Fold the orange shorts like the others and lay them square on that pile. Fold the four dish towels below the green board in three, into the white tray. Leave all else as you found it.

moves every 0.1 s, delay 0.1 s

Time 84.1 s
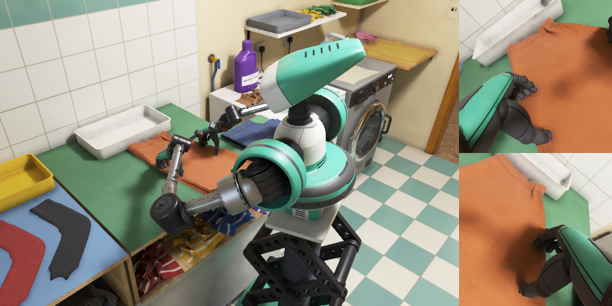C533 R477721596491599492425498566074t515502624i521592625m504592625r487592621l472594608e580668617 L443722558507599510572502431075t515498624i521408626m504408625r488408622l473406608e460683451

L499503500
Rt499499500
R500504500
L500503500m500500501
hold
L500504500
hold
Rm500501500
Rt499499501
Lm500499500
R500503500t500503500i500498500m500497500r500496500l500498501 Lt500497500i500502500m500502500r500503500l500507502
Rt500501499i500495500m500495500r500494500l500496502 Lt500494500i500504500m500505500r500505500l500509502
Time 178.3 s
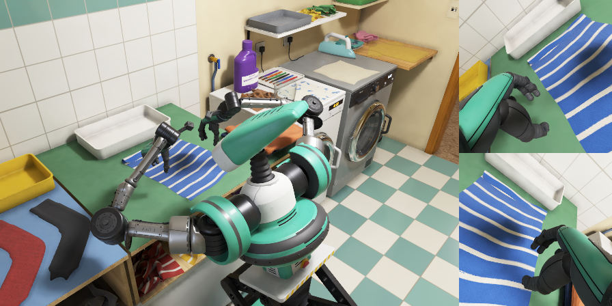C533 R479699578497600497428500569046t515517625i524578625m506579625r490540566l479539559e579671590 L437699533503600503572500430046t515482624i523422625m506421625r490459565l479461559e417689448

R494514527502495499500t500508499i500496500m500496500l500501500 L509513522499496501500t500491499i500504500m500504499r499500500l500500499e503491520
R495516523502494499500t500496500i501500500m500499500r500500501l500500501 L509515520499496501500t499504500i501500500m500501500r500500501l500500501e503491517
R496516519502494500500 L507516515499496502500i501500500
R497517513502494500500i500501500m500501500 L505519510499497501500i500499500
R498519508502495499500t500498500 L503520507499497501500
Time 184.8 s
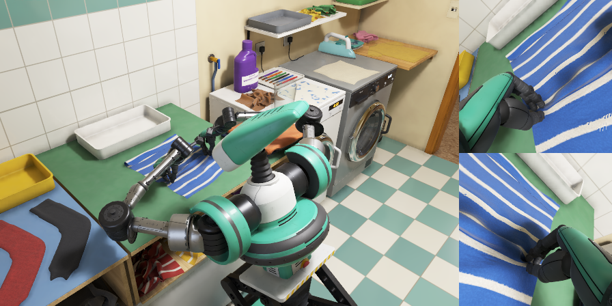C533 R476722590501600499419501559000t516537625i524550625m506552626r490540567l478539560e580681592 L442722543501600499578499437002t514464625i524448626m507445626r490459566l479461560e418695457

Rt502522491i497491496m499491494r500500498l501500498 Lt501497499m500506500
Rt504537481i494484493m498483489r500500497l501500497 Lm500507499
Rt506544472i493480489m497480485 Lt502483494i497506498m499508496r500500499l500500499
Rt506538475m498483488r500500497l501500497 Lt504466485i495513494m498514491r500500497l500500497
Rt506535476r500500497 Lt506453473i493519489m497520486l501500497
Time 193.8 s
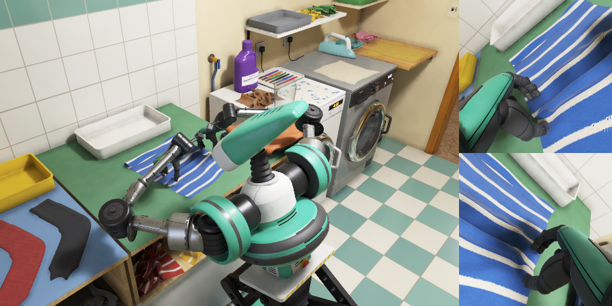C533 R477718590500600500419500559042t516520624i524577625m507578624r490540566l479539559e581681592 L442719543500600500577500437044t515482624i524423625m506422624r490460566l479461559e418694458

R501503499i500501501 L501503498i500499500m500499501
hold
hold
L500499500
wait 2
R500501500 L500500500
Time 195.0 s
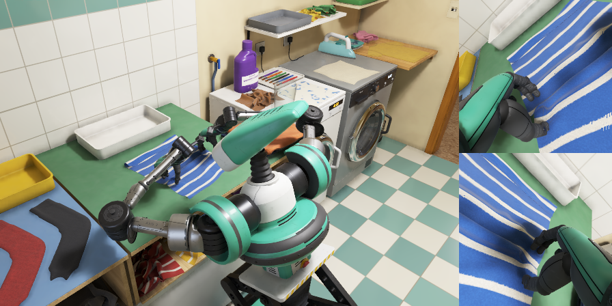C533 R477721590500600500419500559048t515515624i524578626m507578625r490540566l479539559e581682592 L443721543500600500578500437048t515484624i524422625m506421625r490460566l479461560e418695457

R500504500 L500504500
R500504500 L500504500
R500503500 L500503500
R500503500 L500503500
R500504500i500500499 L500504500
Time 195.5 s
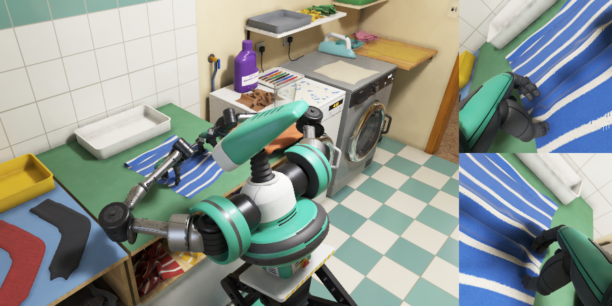C533 R477722590499600500419499559048t515515624i524578626m507578625r490540566l479539559e581682592 L443722543500600500578500437048t515484624i524422625m506422625r490460566l479461560e418696457

hold
R500504500 L500504500
Lt499501500
Rt500500501
hold
Rm499500501
Rt500505500i500495500m500495500 Lt500495500i500505500m500505500
Rt500511500i500489500m500489500 Lt500489500i500511500m500511500
R500503500t500512500i500489501m500488500 L500503500i500511500m500512500
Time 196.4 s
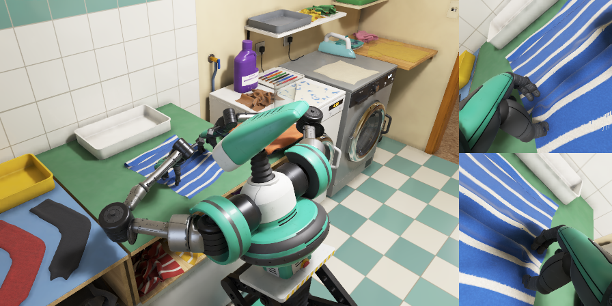C533 R477722589500600500419500559044t515516625i524576625m506576625r490540566l479539559e581682592 L443722542500600500578500437045t515484624i524424625m506423625r490460566l479461560e418696457

R500503501t500512500i500489500m500488500 Lt500489500i500511500m500512500
Ri500496500m500495500 Lt500491500i500504500m500505500
Ri500496500m500496500 Lt500497500i500504500m500504500
Rt501502499i500499500m500499500 Lt500496500
Rt501509498i500496499m500496499r500500498 Li500501500
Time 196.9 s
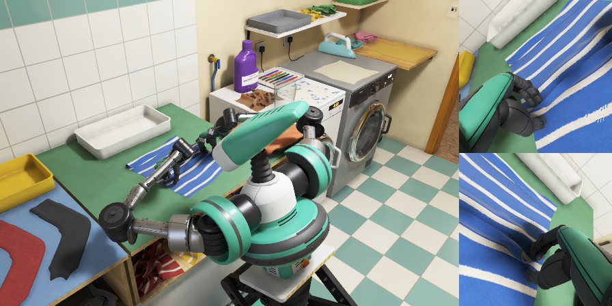C533 R477722589500600500419500559021t515527625i524563626m506563625r490540566l479539559e581682592 L443722542500600500578500437021t515473624i524437625m506436625r490460566l479461560e418696457

Rt502516495i499492497m500492497r500500497l501501498 Lt501489498i499504499m500505499r500500498l500500498
Rt502520494i499490497m499490496 Lt502482495i499508498m500508497r500500497l501500497
Rr500500497l501500497 Lt502480493i499509497m500509496
R500502500r500500497l500500498 Lt502487495i499507498m499507497r500500497l501499497
Rt500505499i499497500m500498500r500500497l500500498 Lt500497499i500503499m500503499r500500497
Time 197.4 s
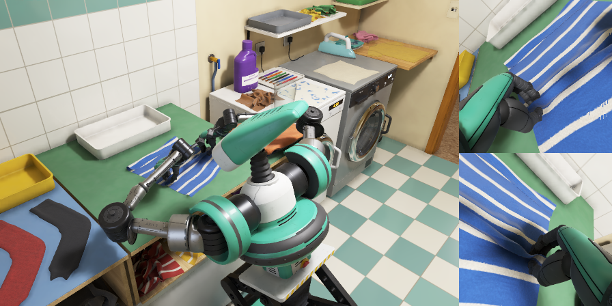C533 R477723590499600500419500559000t516542621i523556623m506555622r490540562l479539556e581683592 L442723543500600500578500437000t516458621i523444623m506443623r490460563l479461557e418696457

R500503500t500501500i500499500m500499500r500500497l500500498 L501502499t500501501i500500501m500501501l500500498
Rt499498501i500499501m501500501r500500497l500501498 Lt500503502m500500501r500500497l500500498
Rt499497502i500500501l500501498 Lt500504502i500499501l500500498
Rt499496502i500501501m500501501r500501498l500501498 L500503500r500499498l500499498
Rr500502499l500501499 Lt500503501m500500501l500499499
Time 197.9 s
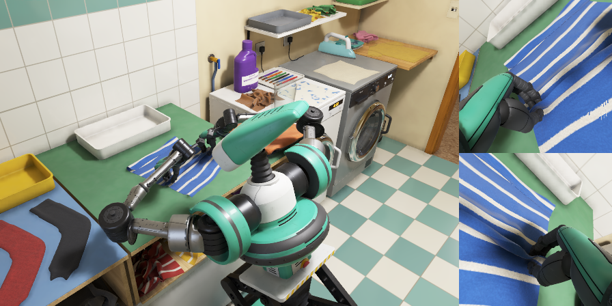C533 R477722590499600500419499559001t515539623i523555624m506556624r490541558l478541553e581683592 L443723542500600500578500437003t515461623i523444624m506443624r490459559l479459553e418696457

R501504500t500497501r500502501l500500501 Lt500503501r500499500l500500501
Rm500500501r500501502l501499502 Lt500504501m500499501r500499502l500500502
Rt500501500i500499500m500498500r500500503l501499503 Lt500499500i500500501m500501500r500500503l500501503
Rt501507498i500496499m500495499r500500501l500500501 Lt501493498i500504500m500504499r500500501l500500501
Rt501514495i499493498m500493497r499500499l500501499 Lt502486495i499507498m500507497r500499498l500500499
Ri499493498m500493497r499500497l500501498 Lt501486495m500507497r500500497l501499498
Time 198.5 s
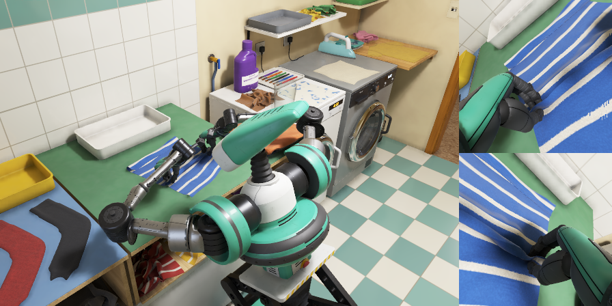C533 R477722590499600500419499559000t516540622i523554624m506554624r490542560l478540555e582683592 L442723542500600500578500437000t516460622i523446624m506445624r490459561l478460555e418696457

Rt502514495i499493498l500501498 Lt501486495i499506498m499507497r500500497l501499498
Rm499493497r500501497l500501498 Lm499507497r499499497l501499498
Ri499493497l500501498 Li499507498l500499498
Rt502514494i498492497 Lm500508497
Rm500493497r500501499 Lt502486494r500499499l500500499
hold
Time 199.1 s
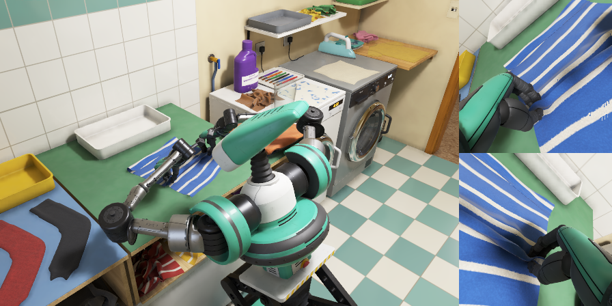C533 R477722590499600500419499559000t515541623i523554624m506553624r490543556l478542551e582683592 L442723542500600500578500437000t516459623i523446624m506446624r490457556l478458552e418696456

Li498507497
Lt501485494
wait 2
R500500501 L500499501
R500494501 L499494501
R499486502t502515494 L498486502
R498479501 L498479502
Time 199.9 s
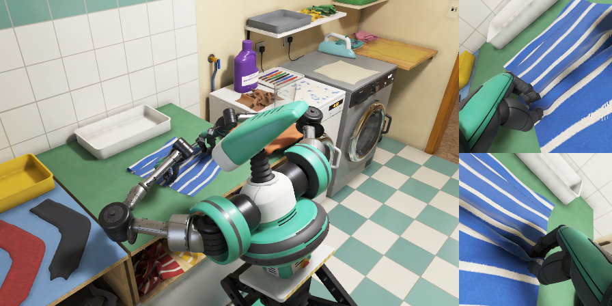C533 R477721590500600500419500559000t516540623i523554624m506553624r490543556l478542551e581682592 L442721543500600500577500437000t515459623i522446624m507446624r490457556l478459551e418695457

R498477501 L498477502
R498477502 L498477502
R498481502 L498482502e501488504
R499487501 L498487502e500488500
R500492501 L499493501e500492500
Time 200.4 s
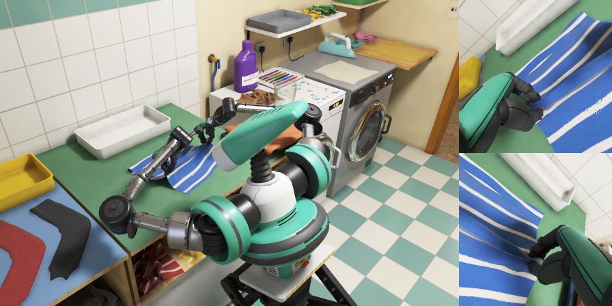C533 R475710591500600500419500559000t516540623i523554624m506553624r490543556l478542551e579679592 L441710544500600500578500437000t515459623i522446624m507446624r490457556l478459551e419689460

L500496500
hold
hold
hold
R497493500500501501500 L497493501501500501500
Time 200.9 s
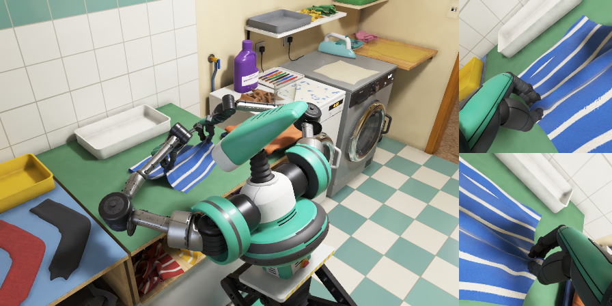C533 R475708591500600500419500559000t516540623i523554624m506553624r490543556l478542551e579679592 L441708544500600500578500437000t515459623i522446624m507446624r490457556l478459551e419688460

R495485501501501502500e495492499 L493485502
R492478502501501502500e493489499 L490478503502501501500
R491474503501501502500e490489498 L488474504503501502500
R490473503502501503500 L486473505503501502500
R489472504502502503500 L486473506502501502500
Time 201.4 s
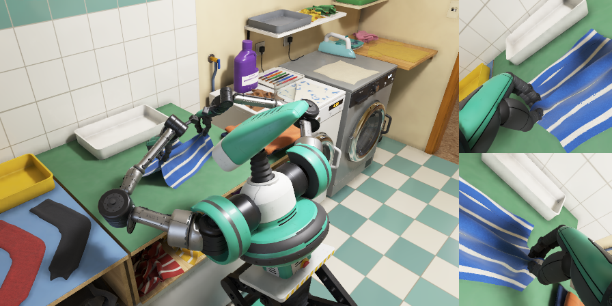C533 R471697593495600502421495561000t516540623i523554624m506553624r490543556l478542551e574674591 L435697546498600504577504436000t515459623i522446624m507446624r490457556l478459551e419684459

R489473505501502503500 L487473506502501503500
R489474505501501503500 L487473507503501503500
R489474505502501503500 L486474507503501502500
R488474505502502503500 L485474507503501502500
R488475506502502503500e489487495 L485475508503501502500
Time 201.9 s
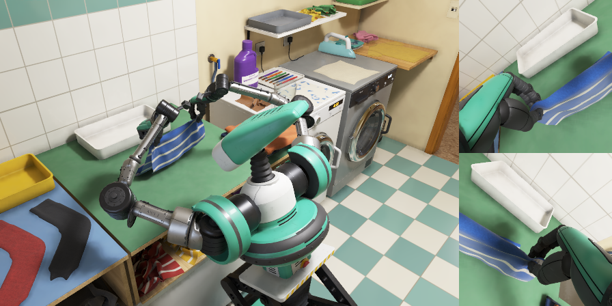C533 R464682596490599505423489563000t516540623i523554624m506553624r490543556l478542551e567669590 L427682551494599508575510435000t515459623i522446624m507446624r490457556l478459551e420678462

R488476507502501503500 L486476508503501502500e503490503
R488476507502501503500 L486476508503501503500e504488504
R487475506502501504500 L485475509504501503500e504488503
R487477507503502504500 L485478509504501503500
R487478508503502504500 L484478510504501504500
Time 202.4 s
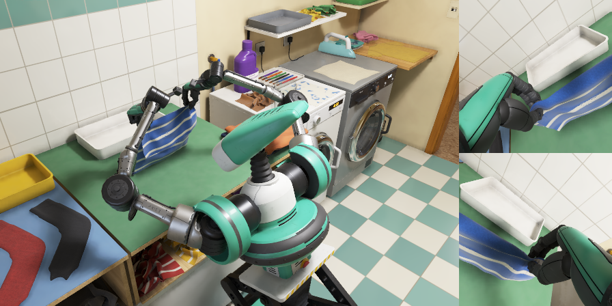C533 R457669600485598509426482564000t516540623i523554624m506553624r490543556l478542551e560662587 L419669556490598514573517434000t515459623i522446624m507446624r490457556l478459551e422673464

R487478509503501504500 L483478510504501504500
R486478509504501504500 L484477510504501504500
R486478509504501505500 L484477511504501504500
R485478509503501505500 L483478511504501504500
R485479511503502504500 L483479512504501504500
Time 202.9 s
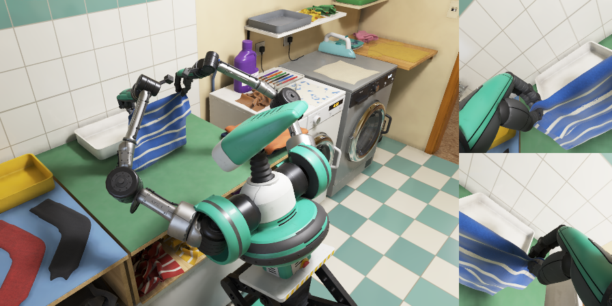C533 R449657605477596515429473565000t516540623i523554624m506553624r490543556l478542551e552659583 L409657562483596521570527434000t515459623i522446624m507446624r490457556l478459551e426668468

R485479511504502504500 L482479512505500504500
R484480511504501505500 L482479513505501504500
R484480511504501505500 L483480513504501504500
R484480512504502504500 L482480514504501504500
R484481512504502504500 L482481514504501504500
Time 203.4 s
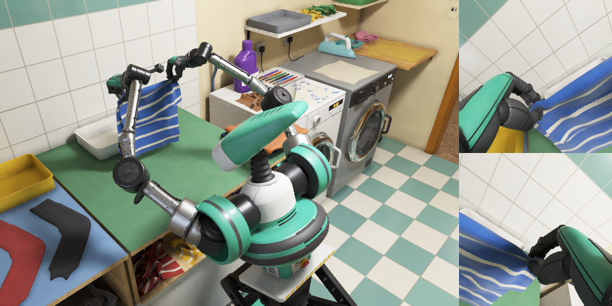C533 R439646612471593522433464564000t516540623i523554624m506553624r490543556l478542551e542655578 L399646570477593528567536435000t515459623i522446624m507446624r490457556l478459551e430663474

R485483512503501504500 L482483513504500504500
R486485511503501504500 L484485512504500503500
R489488509503501503500 L488488510503501503500
R492491506502501502500 L491491507
R495494503 L495494503502500501500
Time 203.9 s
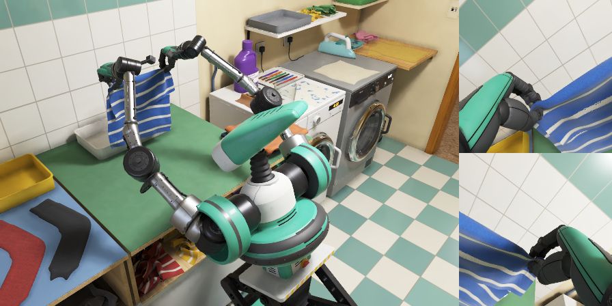C533 R432638617466590527436457564000t516540623i523554624m506553624r490543556l478542551e533653571 L391638576473590533564542436000t515459623i522446624m507446624r490457556l478459551e437659481

hold
hold
L501500500
R501500500
hold
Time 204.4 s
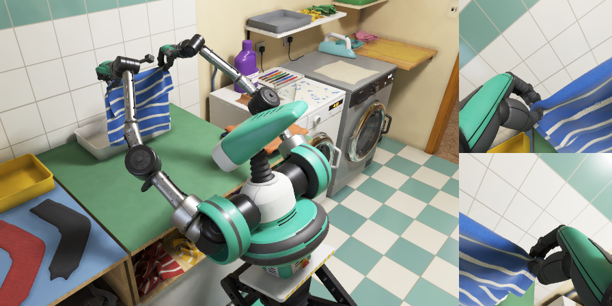C533 R432638618466590527436457564000t516540623i523554624m506553624r490543556l478542551e532653570 L390638576473590535564543437000t515459623i522446624m507446624r490457556l478459551e437659481

hold
hold
hold
B501500500
B506500500
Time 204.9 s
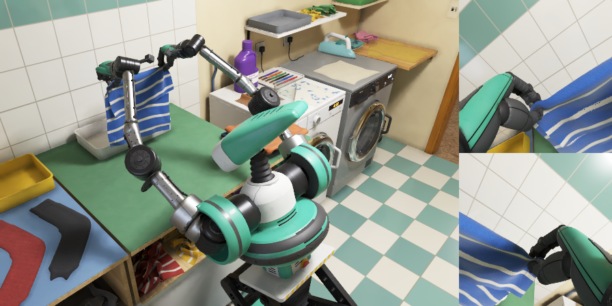C533 R432638618466590527436457564000t516540623i523554624m506553624r490543556l478542551e532653570 L390638576473590535564544437000t515459623i522446624m507446624r490457556l478459551e437659481

B513500500
B520501500
L497502503499500500500 B525501500
B527501500
B527500500
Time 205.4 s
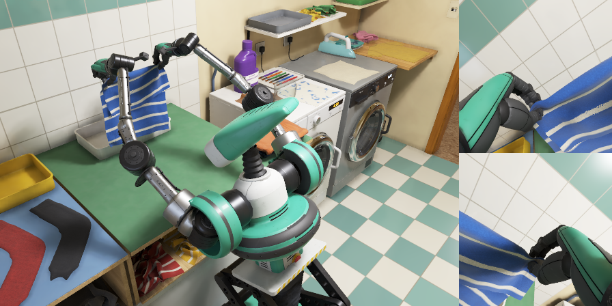C533 R423638626466590527436457564000t516540623i523554624m506553624r490543556l478542551e524653578 L382638584473590534564543437000t515459623i522446624m507446624r490457556l478459551e429658489

B524500500
B519500500
B513501500
hold
hold
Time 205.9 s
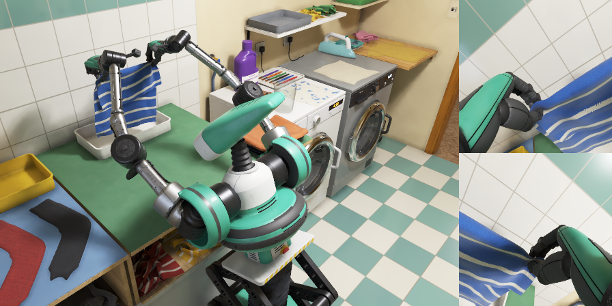C533 R417638632466590527436457564000t516540623i523554624m506553624r490543556l478542551e518653584 L375638590473590534564543436000t515459623i522446624m507446624r490457556l478459551e423658495

hold
hold
hold
hold
hold
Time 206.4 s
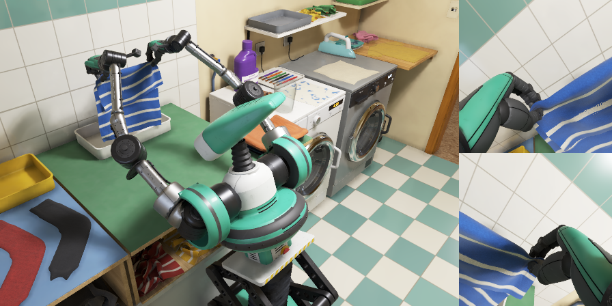C533 R417638632466590527436457564000t516540623i523554624m506553624r490543556l478542551e518653584 L376638590473590534564543437000t515459623i522446624m507446624r490457556l478459551e423658495

hold
hold
hold
hold
hold
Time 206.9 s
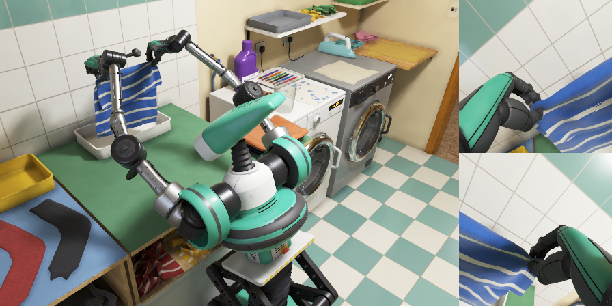C533 R417638631466590527436457564000t516540623i523554624m506553624r490543556l478542551e518653584 L376638590473590534564543437000t515459623i522446624m507446624r490457556l478459551e423658495

hold
hold
hold
hold
hold
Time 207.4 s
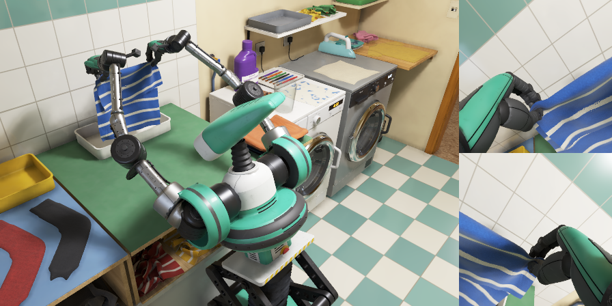C533 R417638631466590527436457564000t516540623i523554624m506553624r490543556l478542551e518653584 L376638590473590534564543437000t515459623i522446624m507446624r490457556l478459551e423658495

hold
hold
hold
hold
hold
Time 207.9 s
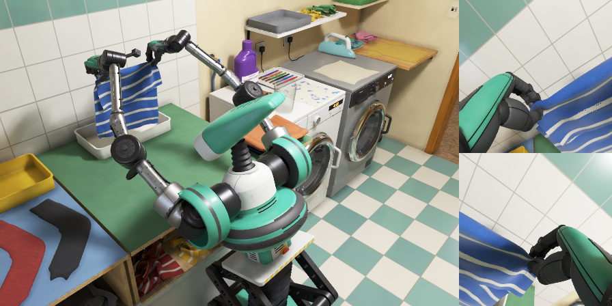C533 R417638631466590527436457564000t516540623i523554624m506553624r490543556l478542551e518653584 L376638590473590534564543437000t515459623i522446624m507446624r490457556l478459551e423658495

hold
hold
hold
hold
hold
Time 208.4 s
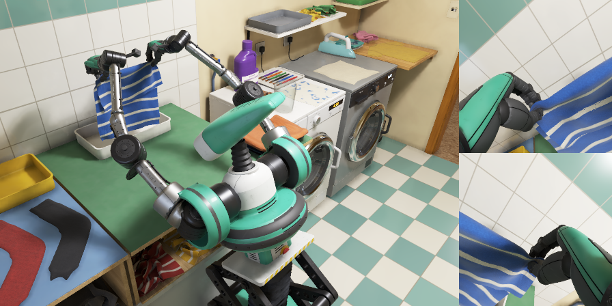C533 R417638631466590527436457564000t516540623i523554624m506553624r490543556l478542551e518653584 L376638590473590534564543437000t515459623i522446624m507446624r490457556l478459551e423658495

hold
hold
hold
hold
hold
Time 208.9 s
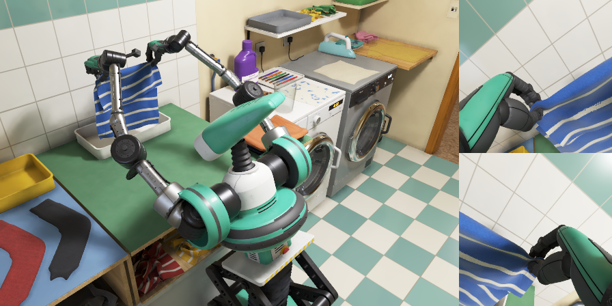C533 R417638631466590527436457564000t516540623i523554624m506553624r490543556l478542551e518653584 L376638590473590534564543437000t515459623i522446624m507446624r490457556l478459551e423658495

hold
hold
hold
hold
hold
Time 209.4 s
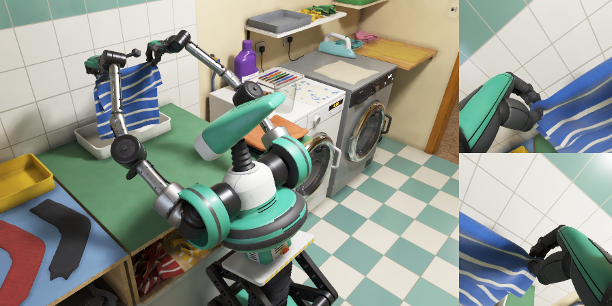C533 R417638631466590527436457564000t516540623i523554624m506553624r490543556l478542551e518653584 L376638590473590534564543437000t515459623i522446624m507446624r490457556l478459551e423658495

hold
R501504503 L501504503
R502509507 L502509506
R503515510501500501500 L503514509501500501500
R503517509 L502517510
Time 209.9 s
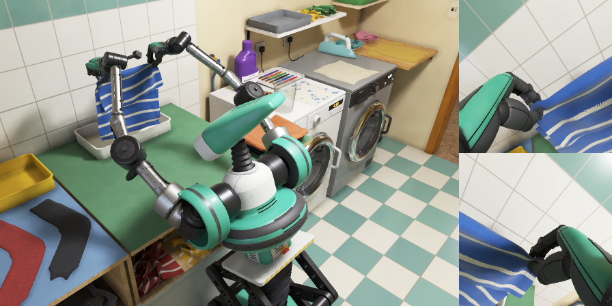C533 R418642634465590528436456564000t516540623i523554624m506553624r490543556l478542551e520655587 L376641592472590535564544437000t515459623i522446624m507446624r490457556l478459551e422661495

R502518507501500501500 L501519507501500501500
R500519504501500501500 L500519504501501501500
R499520502502500502500 L500521501502501501500
R499521501502500502500 L499521501502500502500
R498519503502500502500 L497518503503500503500
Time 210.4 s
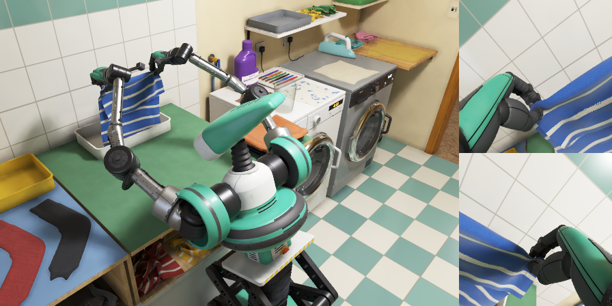C533 R418653636463588530438453562000t516540623i523554624m506553624r490543556l478542551e526662595 L376653595470588537562547438000t515459623i522446624m507446624r490457556l478459551e415670492

R495515506503500503500 L495515506503500503500
R491513509504500504500e502508504 L491513509504500503500
R488512512505500505500e499505502 L488513512505500504500
R488513512505500505500e496508503 L488513512505500505500
R489515511504500504500e496512504 L489514511504500504500
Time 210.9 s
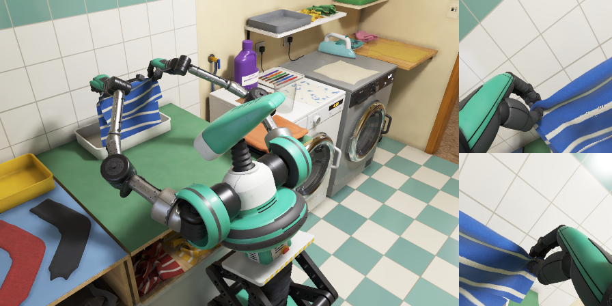C533 R413660642457582536442443558000t516540623i523554624m506553624r490543556l478542551e527666597 L371661601464582543558556442000t515459623i522446624m507446624r490457556l478459551e413676492

R490515510504500504500e498510502 L490513510504500504500
R491515509504500504500 L491516509504500505500
R491515509505500505500 L491516508505500504500
R491517509505500505500 L491516509505500504500e498511498
R491517509504500504500 L491517509504500504500e499510499
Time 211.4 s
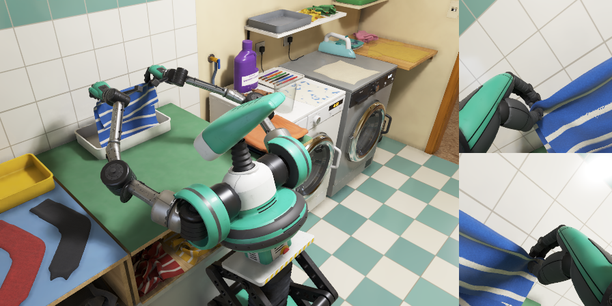C533 R407669648450575543446434553000t516540623i523554624m506553624r490543556l478542551e525672599 L365669606458576550554565447000t515459623i522446624m507446624r490457556l478459551e412682492

R492517509504500504500 L491516509504500505500e499511501
R492516509504500504500 L491516509504500504500e500511502
R491517510504501504500 L491517509504500504500
R490515509505501505500 L491515509505500504500
R491516509505500505500 L491516509505500504500i499508497
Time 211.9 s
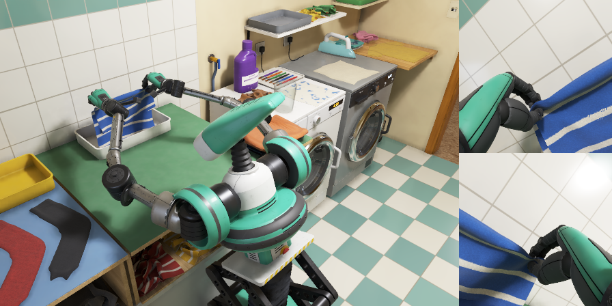C533 R401678653445568548452427548000t516541623i523554624m506553624r490543556l478542551e522679599 L360678612452568555548573452000t515459623i522446624m507446624r490457556l478459551e412688493

R491515510504500504500 L491515509505500504500
R491516510504500504500 L491515510504500505500
R491516509504500504500 L490516510504500504500
R491516510504500504500 L491515510504500504500
R491514509504500504500 L491514508504500504500m499508496
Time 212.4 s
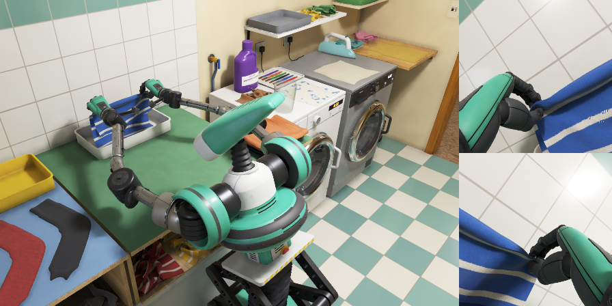C533 R396686659440560553458420542000t516541623i523554624m506553624r490543556l478542551e516687597 L354686617447560560542580458000t515459623i523446624m506446624r490457556l478459551e415695498

R492513508504500504500 L492512507504500504500
R494510506503500503500 L494510506503500503500
R496507504502500502500 L496508505502500502500
R499503502
R500501500
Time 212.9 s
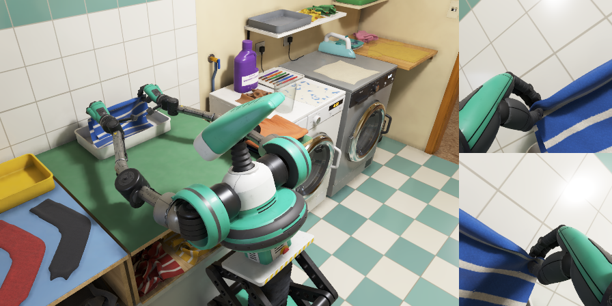C533 R393691662437554555461416538000t516541623i523554624m506553624r490543556l478542551e511693594 L351692620444554563538584461000t515459623i523446624m506447624r490457556l478459551e419698503

hold
L500499499
hold
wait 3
R502503498499501498500 L502504498499500498500
R504508496497501496500 L504509496497500496500
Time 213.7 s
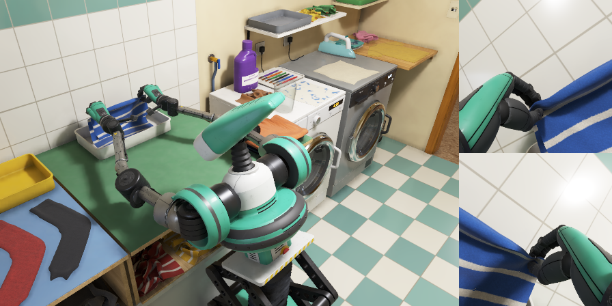C533 R393692662437555555461416539000t516541623i523554624m506553624r490543556l478542551e512693594 L351692620445555563539584461000t515459623i523446624m506447624r490457556l478459551e418698502

R506511494495500495500e510493506 L505512494494499495500
R508513492493500493500 L507513492492500493500
R510512490492500492500 L510513490492500492500
R510513488491500492500 L511513488492500492500
R511512489492500492500 L511512489492500492500
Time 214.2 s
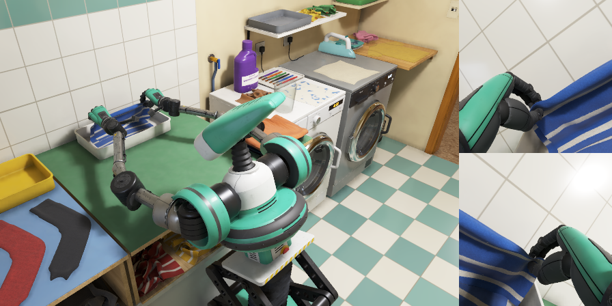C533 R397699657445568549452426548000t516541623i523554624m506553624r490543556l478542551e518689598 L355699616452568555549573452000t515459623i523446624m506447624r490457556l478459551e414698496

R511510489492500491500 L511511489491500492500e493493490
R511510489490500490500 L511509490490500491500
R510509490489500490500 L509508490490500490500
R508508491490499490500 L509509491490500489500
R508508492490499490500 L508508492489500489500
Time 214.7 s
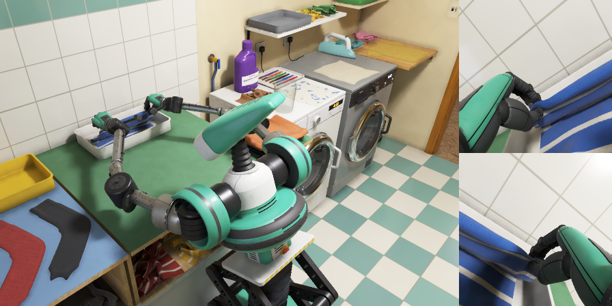C533 R403706651458584536441445559000t516541623i523554624m506553624r490543556l478542551e521685599 L361706610465584542560555441000t515459623i523446624m506447624r490457556l478459551e412695494

R508507491489500489500 L508508492489501489500
R508507491489500489500e494491495 L508507492489500490500
R508508490489500490500 L508507491489500490500
R509507491489500490500 L509507491490500490500
R508507491490500490500 L508507492490500490500
